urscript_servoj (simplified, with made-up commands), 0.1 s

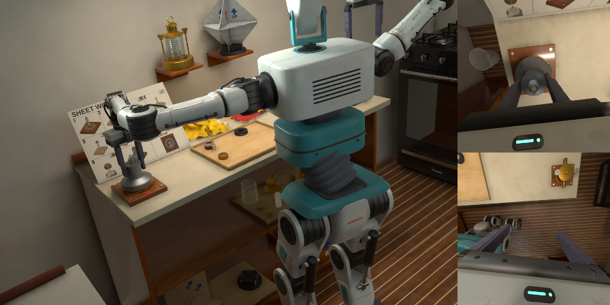R joints 7 120 23 104 -52 108 -155, 311 -401 1218, 0 0 -100, 0 -100 0, 128. L joints 78 92 -80 92 90 -88 14, 361 573 939, 0 0 -100, 25 -97 0, 60. Torso joints 383. Base. Camera -1112 752 1648, 84 -31 -44, -40 -90 -13
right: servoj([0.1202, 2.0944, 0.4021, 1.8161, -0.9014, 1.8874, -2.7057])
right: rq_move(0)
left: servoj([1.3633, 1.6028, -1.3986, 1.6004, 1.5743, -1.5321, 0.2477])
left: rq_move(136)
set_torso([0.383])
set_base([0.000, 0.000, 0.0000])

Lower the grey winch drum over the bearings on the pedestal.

left: servoj([1.3556, 1.6022, -1.4029, 1.5975, 1.5753, -1.5179, 0.2452])
left: rq_move(112)
set_base([0.000, 0.000, -0.0003])
